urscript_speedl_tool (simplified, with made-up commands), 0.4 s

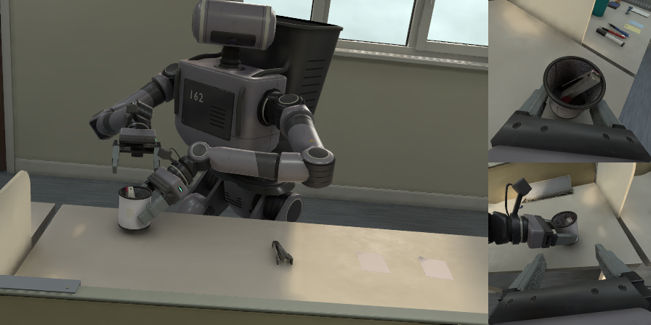R -231 506 1344, 13 47 -87, -99 1 -14, 94. L -200 565 1208, -66 58 -47, -58 1 82, 74. Camera 612, 3 33 95, 99 -10 0

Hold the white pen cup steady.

right: speedl(in_tool([0.000, 0.000, 0.000, 0.00, 0.00, 0.00]), a=5)
right: rq_move(0)
left: speedl(in_tool([0.048, -0.192, -0.044, 0.32, 0.01, -0.21]), a=5)
left: rq_move(77)
